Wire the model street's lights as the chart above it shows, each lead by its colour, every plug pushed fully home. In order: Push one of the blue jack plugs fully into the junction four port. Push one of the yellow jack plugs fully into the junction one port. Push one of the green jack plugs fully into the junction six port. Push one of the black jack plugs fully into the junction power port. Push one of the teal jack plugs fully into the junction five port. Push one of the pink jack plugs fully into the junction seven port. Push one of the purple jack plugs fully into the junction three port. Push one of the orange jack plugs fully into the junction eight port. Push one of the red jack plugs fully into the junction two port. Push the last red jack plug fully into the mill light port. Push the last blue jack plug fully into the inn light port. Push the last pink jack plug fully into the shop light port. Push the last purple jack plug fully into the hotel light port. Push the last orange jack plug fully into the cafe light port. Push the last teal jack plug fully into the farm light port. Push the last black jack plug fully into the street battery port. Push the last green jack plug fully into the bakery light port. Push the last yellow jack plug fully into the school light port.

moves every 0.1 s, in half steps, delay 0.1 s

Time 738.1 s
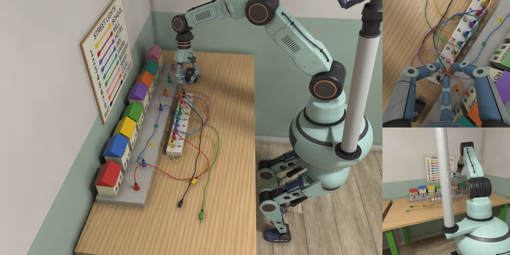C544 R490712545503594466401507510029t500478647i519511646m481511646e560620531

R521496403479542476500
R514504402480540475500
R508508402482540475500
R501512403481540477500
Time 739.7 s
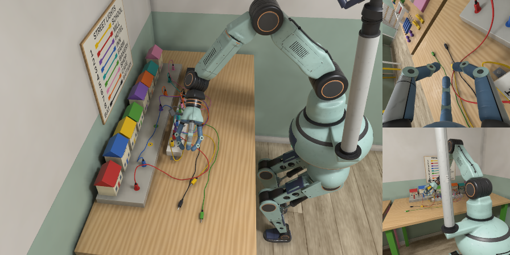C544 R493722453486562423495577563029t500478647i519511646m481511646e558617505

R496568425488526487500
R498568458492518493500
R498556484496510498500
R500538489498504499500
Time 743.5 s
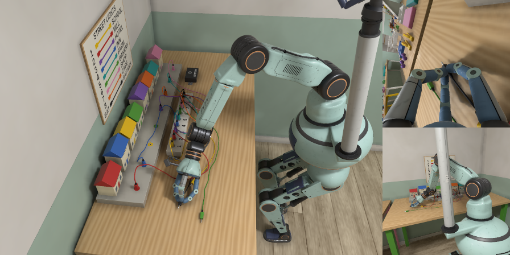C544 R487749417474557422519582554001t500496641i511502645m490502645e545639484

R500464500
R500476500t500518487i464485468
R500486500
hold
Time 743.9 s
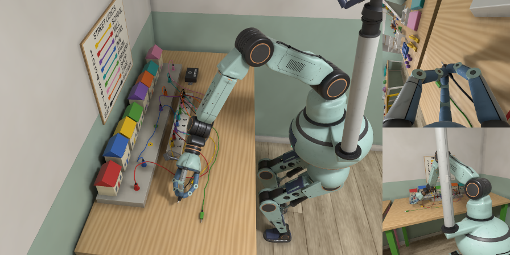C544 R487742418474557422519582554001t500496641i511502645m490502645e548634485

hold
hold
R505482504501498503500
R515466511503496503500t500517488m536485468
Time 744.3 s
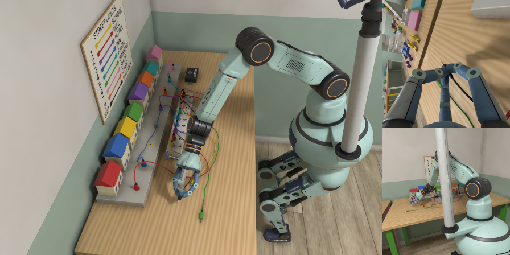C544 R487741418474558422518582555001t500496641i511502645m490502645e548633485

R539460531506492507500
R561462551511486511500
R579466565514480514500i463486468
R590476571517476518500
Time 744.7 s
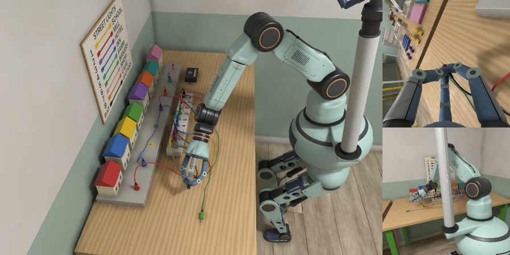C544 R497732426476560424508579560001t500496641i511502645m490502645e555623490

R593480575518474520500m537486467
R592480577518472520500
R584482584519470521500
R574484593521468522500
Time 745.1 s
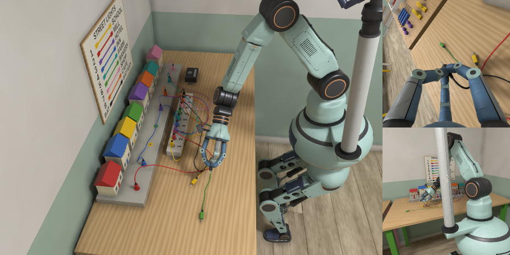C544 R517728443480566428483570569001t500496641i511502645m490502645e566610498

R557486603523468522500
R541488612523468522500t500516489i463486467
R523490618523466522500
R513490622525466523500
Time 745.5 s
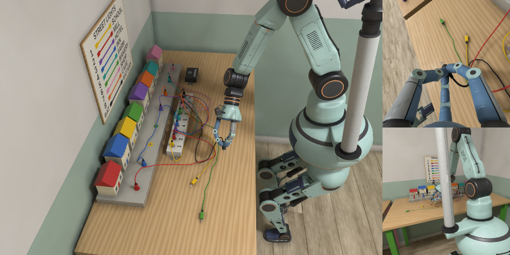C544 R528725466483574435455553572001t500496641i511502645m490502645e578601507

R506492622526466526500
R506492622526464526500i462487466m538486466
R507492620526464526500
R506492622526464526500
